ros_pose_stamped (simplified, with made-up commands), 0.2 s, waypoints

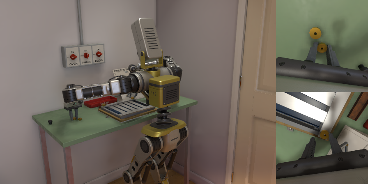R 433 -153 83, 0 0 -100, 83 56 0, 38. L 445 365 15, 0 -1 -100, -6 100 -1, 25. Base. Camera -1125 1067 652, 75 -61 -27, -64 -77 -3
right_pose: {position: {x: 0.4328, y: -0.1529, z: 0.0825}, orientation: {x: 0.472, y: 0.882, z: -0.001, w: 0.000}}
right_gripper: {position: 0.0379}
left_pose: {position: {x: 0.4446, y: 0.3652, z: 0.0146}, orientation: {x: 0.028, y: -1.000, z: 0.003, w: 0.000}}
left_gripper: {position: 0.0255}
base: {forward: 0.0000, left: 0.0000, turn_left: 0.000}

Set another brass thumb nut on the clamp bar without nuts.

right_pose: {position: {x: 0.4071, y: -0.1781, z: 0.0875}, orientation: {x: 0.473, y: 0.881, z: -0.001, w: 0.000}}
left_pose: {position: {x: 0.4446, y: 0.3653, z: 0.0148}, orientation: {x: 0.029, y: -1.000, z: 0.002, w: 0.000}}
left_gripper: {position: 0.0157}
base: {forward: -0.0002, left: 0.0000, turn_left: 0.000}
